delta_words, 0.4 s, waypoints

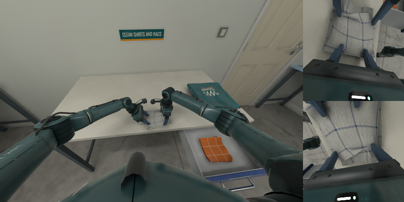R 82 563 441, -7 100 -1, -12 0 99, 102. L -26 562 423, 59 80 7, 11 0 -99, 60. Base. Head -7 43. Camera 1381, 0 68 73, 100 0 0

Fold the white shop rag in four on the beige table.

R right 6 down 1 away 2 tipright 1 open 1 L down 5 near 1 tipnear 1 open 1 B500500500
